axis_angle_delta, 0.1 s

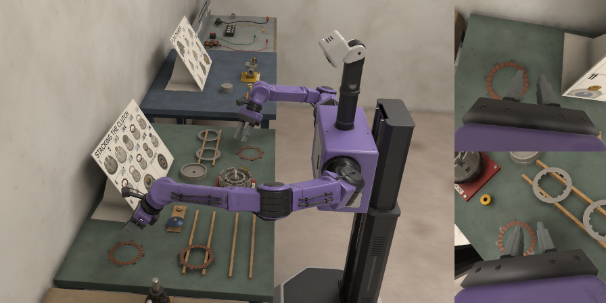R 416 -281 63, 35 47 -81, 80 -60 0, 30. L 737 329 59, 62 -5 -79, -8 -100 0, 30. Base. Camera 332 1481 1065, 7 -85 -52, -100 -8 1

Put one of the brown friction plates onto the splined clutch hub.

right position: -0.2 -0.6 -0.5; rotation: -0.61 0.48 0.63 1.2
left position: 0.0 0.0 0.0
base: 0.0 0.0 0.0
